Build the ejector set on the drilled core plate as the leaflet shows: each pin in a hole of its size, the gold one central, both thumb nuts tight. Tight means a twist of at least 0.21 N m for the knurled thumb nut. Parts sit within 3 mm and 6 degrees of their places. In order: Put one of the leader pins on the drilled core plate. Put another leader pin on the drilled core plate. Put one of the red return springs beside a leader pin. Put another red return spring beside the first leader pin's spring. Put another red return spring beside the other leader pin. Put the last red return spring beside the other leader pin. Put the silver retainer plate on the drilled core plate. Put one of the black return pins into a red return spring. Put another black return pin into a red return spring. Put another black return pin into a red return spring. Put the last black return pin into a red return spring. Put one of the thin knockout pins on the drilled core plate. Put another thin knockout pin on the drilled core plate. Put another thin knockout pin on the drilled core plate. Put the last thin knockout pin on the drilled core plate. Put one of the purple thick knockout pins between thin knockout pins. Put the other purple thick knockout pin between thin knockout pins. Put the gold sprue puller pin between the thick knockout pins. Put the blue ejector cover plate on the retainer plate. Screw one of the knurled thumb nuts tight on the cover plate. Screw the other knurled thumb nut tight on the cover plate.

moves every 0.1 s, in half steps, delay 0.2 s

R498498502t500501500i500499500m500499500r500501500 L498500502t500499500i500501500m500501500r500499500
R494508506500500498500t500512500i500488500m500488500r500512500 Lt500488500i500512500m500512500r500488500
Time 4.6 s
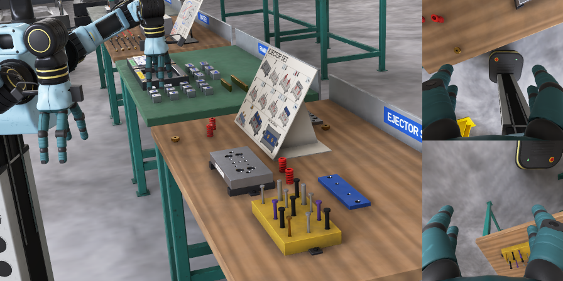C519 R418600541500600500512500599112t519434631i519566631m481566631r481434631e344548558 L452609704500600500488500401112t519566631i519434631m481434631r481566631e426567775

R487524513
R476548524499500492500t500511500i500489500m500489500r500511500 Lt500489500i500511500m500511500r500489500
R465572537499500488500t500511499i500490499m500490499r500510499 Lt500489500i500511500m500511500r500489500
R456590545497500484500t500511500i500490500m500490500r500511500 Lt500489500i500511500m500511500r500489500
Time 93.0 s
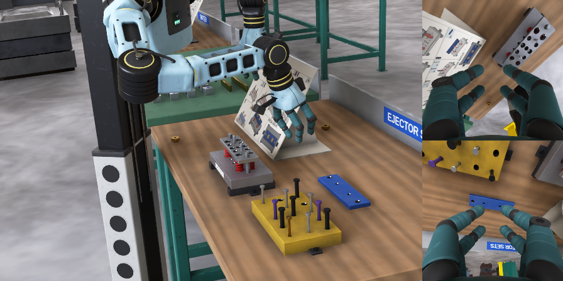C519 R545623601529594517451500587023t519481631i519520631m481520631r481480631e457573564 L527601684497600500445499416033t519525631i519476631m481476631r481523631e544539759

L598456619504430504500e438486609
L606472620504430504500
L610486620504432504500
L612494620502436504500
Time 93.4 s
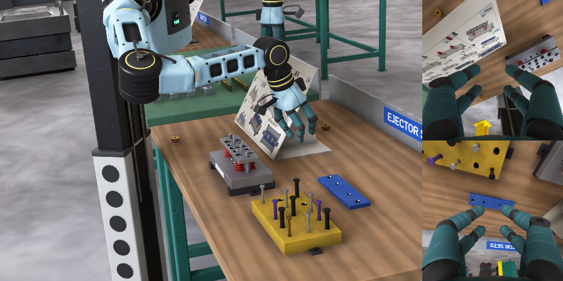C519 R545623601530594517451500587023t519481631i519520631m481520631r481480631e457573565 L545592705494600500486499401035t519526631i519474631m481474631r481526631e534536778

L614498622502438502500
L614498622502442502500
L612500622502446502500
L607500616502452502500
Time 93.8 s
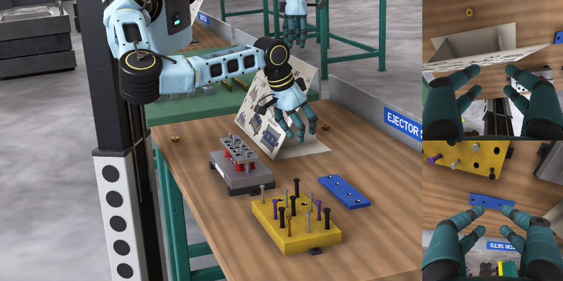C519 R545623601530594517451500587023t519481631i519520631m481520631r481480631e457573565 L562591722492600498516499401035t519526631i519474631m481474631r481526631e526539788

L590500599502462500500
L568500577502474498500
L540500547502484498500
hold
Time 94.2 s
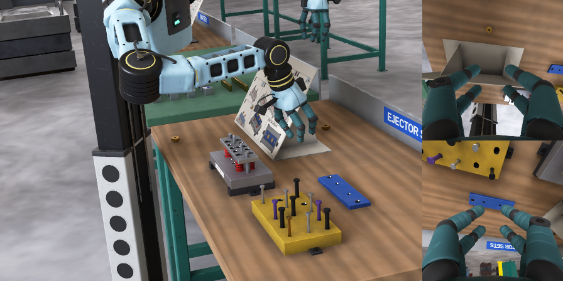C519 R545623601530594517451500587023t519481631i519520631m481520631r481480631e457573565 L578591739492600496540500408035t519526631i519474631m481474631r481526631e524540790

L505498508
L500498502
hold
hold
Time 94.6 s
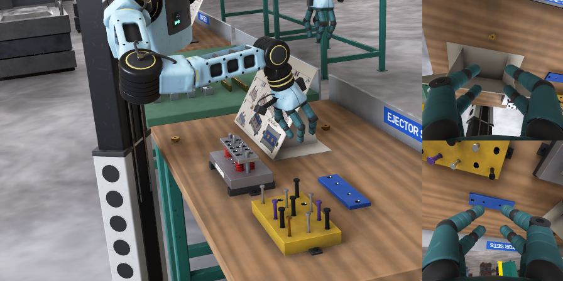C519 R545623601530594517451500587023t519481631i519520631m481520631r481480631e457573565 L580591741492600497542500409035t519526631i519474631m481474631r481526631e524540790

R498504500 L498504500
R498516500e504512500 L498516500e502510498
R498534500e504530500 L496534500e502526498
R498552500e504546500 L496552500e502544498
R498562500e502556502 L498560500e502554498
R498560500e502558502 L498562500e502556498
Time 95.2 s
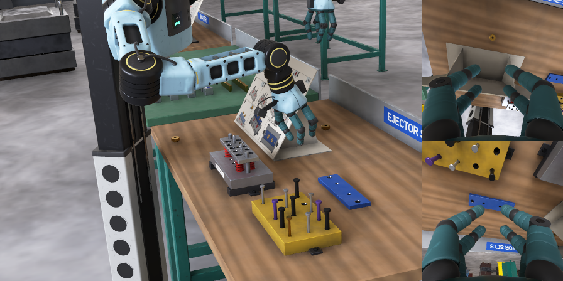C519 R545627601530594517451500587023t519481631i519520631m481520631r481480631e457577564 L580595741492600497542500409035t519526631i519474631m481474631r481526631e524543790

R498558500e502558502 L498558500e502556498
R496554500e502556502 L496554500e502556498
R496550500e502554502 L496550500e502554498
R498540500e504550500 L498540500e502548498
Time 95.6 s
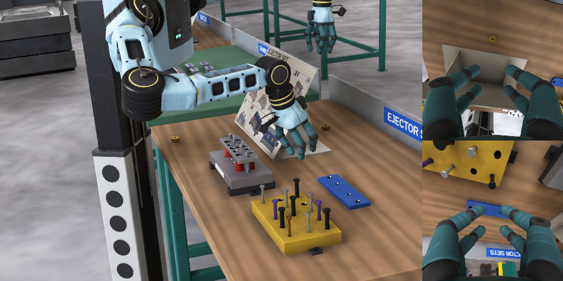C519 R545638601530594517451500587023t519481631i519520631m481520631r481480631e457586565 L580606741492600497542500409035t519526631i519474631m481474631r481526631e524552790

R498524500e504536500 L498524500e504536496
hold
hold
hold
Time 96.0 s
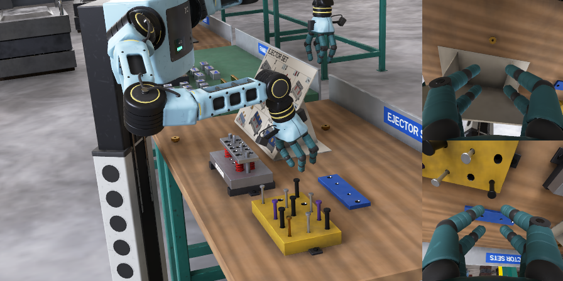C519 R545643601530594517451500587023t519481631i519520631m481520631r481480631e457592564 L580611741492600497542500409035t519526631i519474631m481474631r481526631e524559790

hold
R498510498
R498520498
R498534498
R496540498
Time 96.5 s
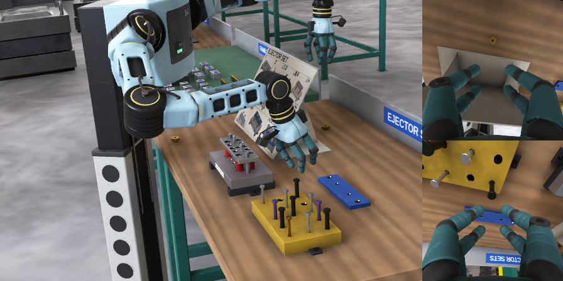C519 R545644601530594517451500587023t519481631i519520631m481520631r481480631e457593564 L580611741492600497542500409035t519526631i519474631m481474631r481526631e524559790

R496540498
R496532500
R496520500
hold
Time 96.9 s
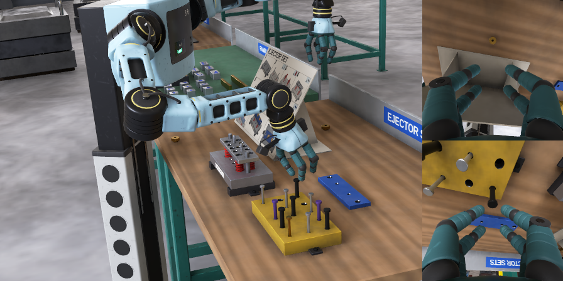C519 R545651601530594517451500587023t519481631i519520631m481520631r481480631e457594565 L580611741492600497542500409035t519526631i519474631m481474631r481526631e523559790

R498502500
Rt500505500i500494500m500494500r500506500
hold
Rt500501500i500498500m500498500r500502500
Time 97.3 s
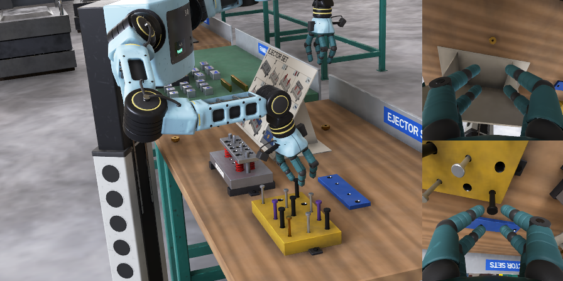C519 R545652601530594517451500587021t519482631i519519631m481519631r481481631e457595566 L580611741492600497542500409035t519526631i519474631m481474631r481526631e523559790

Rt500505499i500493498m500493498r500507498
Rt500508497i500488496m500489496r500512496
Rt500510496i500486494m500486494r500514494
Rt500509496i500486494m500489495r500511495
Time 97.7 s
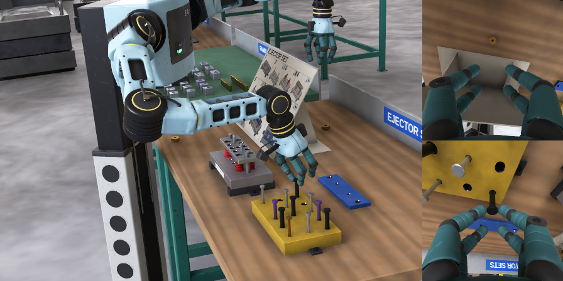C519 R545652601530594517451500587012t519485631i519514631m481513631r481487631e457595566 L580611741492600497542500409035t519526631i519474631m481474631r481526631e523559790

Rt500509496i500485493m500492496r500508496
hold
Ri500484493
hold
hold
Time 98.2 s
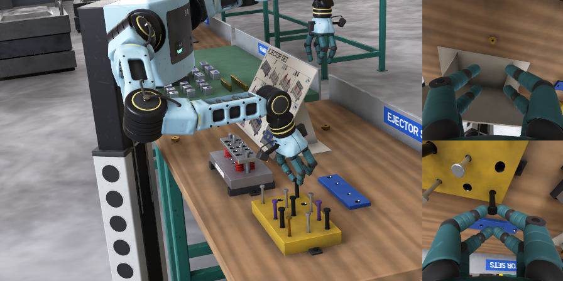C519 R545652601530594517451500587010t519487630i519513631m481506628r481494628e457595566 L580611741492600497542500409035t519526631i519474631m481474631r481526631e523559790

R498480500
R498460500500498500500
R496440506500496500500
R489432519500492500500
R474428552500480500500
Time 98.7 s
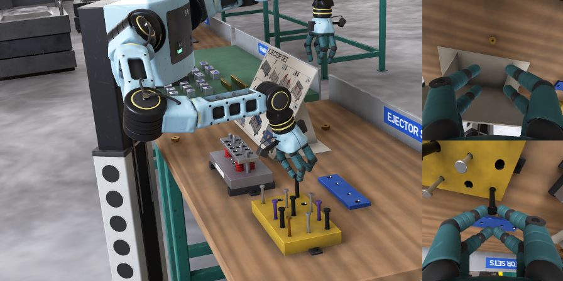C519 R545646601530594517450500587010t519487630i519513631m481506628r481494628e457593565 L580612741492600497542500409035t519526631i519474631m481474631r481526631e523559790

R455430586500468500500
R439440619500452500500
R429448640500442502500
R423454650502434502500
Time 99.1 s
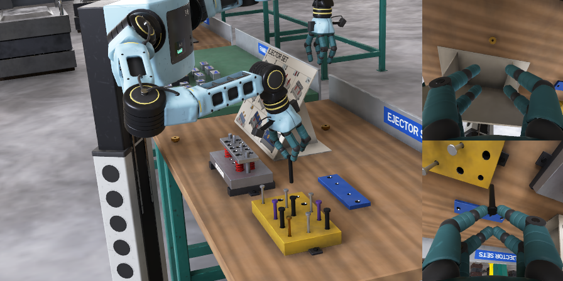C519 R538635615527594522435501576010t519487630i519513631m481506628r481494628e458591564 L580611741492600497542500409035t519526631i519474631m481474631r481526631e523559790

R420458653502430502500
R418462655502428502500
R418464653502428500500
R418466653502430500500
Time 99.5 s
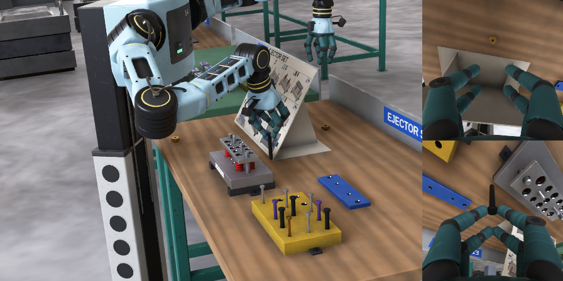C519 R527629637518594529414500551010t519487630i519513631m481506628r481494628e465595568 L580612741492600497542500409035t519526631i519474631m481474631r481526631e524559790

R419470651500434500500
R423480642500442502500
R432494628500452502500
R449514590502468500500
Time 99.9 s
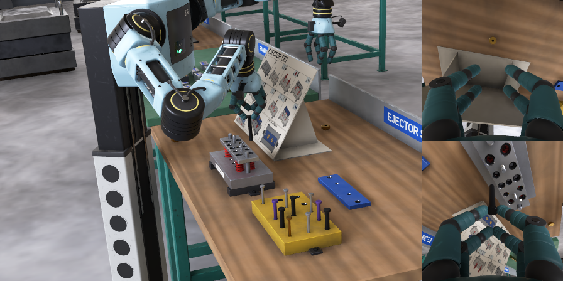C519 R514624662506594533401500516010t519487630i519513631m481506628r481494628e480600579 L580612741492600497542500409035t519526631i519474631m481474631r481526631e524559790

R466528555502480500500
R482528523
hold
hold
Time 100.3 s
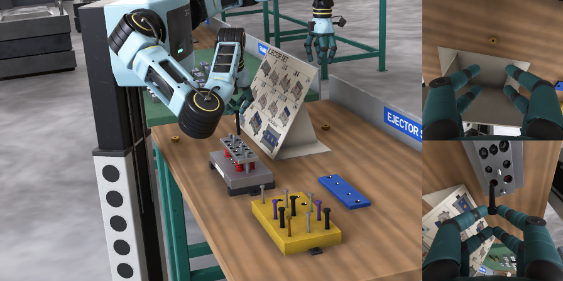C519 R508628674500594534400500501010t519487630i519513631m481506628r481494628e486604587 L580612742492600497542500409035t519526631i519474631m481474631r481526631e524559790

hold
hold
hold
hold
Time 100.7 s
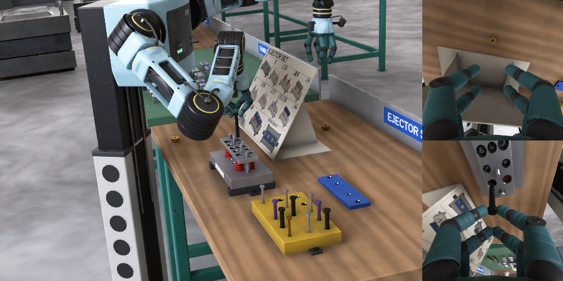C519 R508629674500594534400500501010t519487630i519513631m481506628r481494628e485604587 L580612742492600496542500409035t519526631i519474631m481474631r481526631e524559790

R498502496
R498506496
R498508496502500502500
R498510496
R498510496
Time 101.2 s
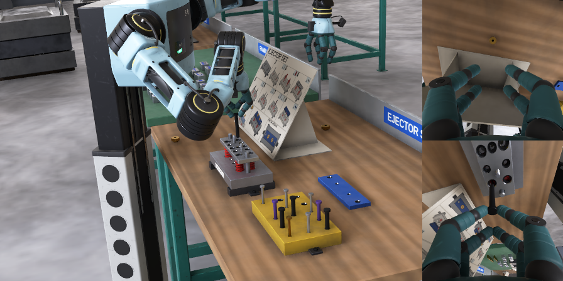C519 R508629674500594534400500501010t519487630i519513631m481506628r481494628e485604587 L580612742492600497542500409035t519526631i519474631m481474631r481526631e524559790

R498510496
R498508498
R498508498
R496506500
